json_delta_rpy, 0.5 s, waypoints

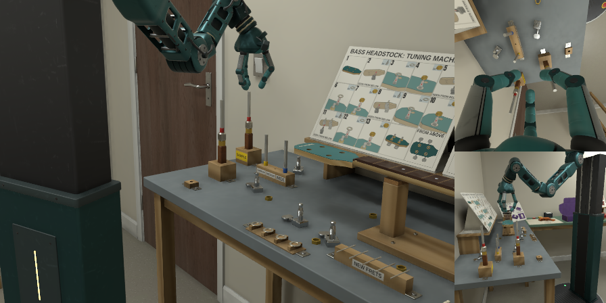R 622 -8 1141, 5 1 -100, -39 92 -1, 39, tips 0 -28 153, 24 14 152, -24 14 152. Base. Camera -754 -760 1362, 82 50 -26, 52 -85 0

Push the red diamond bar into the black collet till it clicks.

{"done": true}
